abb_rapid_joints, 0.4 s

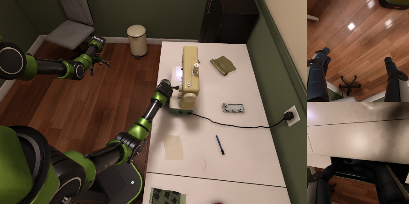R joints -23 24 67 27 -42 139, 665 63 791, 23 12 -97, -62 -74 -24, 19, tips 0 -41 145, 12 -5 136, -12 -6 136. L joints 41 32 51 -27 -113 -45, 442 594 755, 0 0 -100, -100 0 0, 126, tips 0 75 145, 12 -74 147, -12 -74 147. Torso joints 610. Camera 239 -391 1690, 30 44 -85, 78 -63 -4
T_ROB_R: MoveAbsJ [-22.6,23.7,67.2,27.3,-42.1,139.0], vmax, fine, tool0;
T_ROB_R: g_MoveTo 18.8;
T_ROB_R: Set_thumb [0.0,-41.4,145.4];
T_ROB_R: Set_index [11.5,-5.5,136.4];
T_ROB_R: Set_middle [-11.5,-5.5,136.4];
T_ROB_L: MoveAbsJ [40.8,32.4,51.2,-27.2,-113.5,-45.1], vmax, fine, tool0;
T_ROB_L: g_MoveTo 126.1;
T_ROB_L: Set_thumb [0.0,75.2,145.4];
T_ROB_L: Set_index [11.5,-74.1,146.5];
T_ROB_L: Set_middle [-11.5,-74.1,146.5];
Set_torso [609.9];

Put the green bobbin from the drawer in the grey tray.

T_ROB_R: MoveAbsJ [-22.6,24.1,64.6,28.5,-40.1,137.4], vmax, fine, tool0;
T_ROB_R: g_MoveTo 21.8;
T_ROB_R: Set_thumb [0.0,-45.2,145.4];
T_ROB_R: Set_index [11.5,-5.8,136.2];
T_ROB_R: Set_middle [-11.5,-5.8,136.2];
T_ROB_L: MoveAbsJ [40.8,32.6,50.9,-27.2,-113.4,-45.0], vmax, fine, tool0;
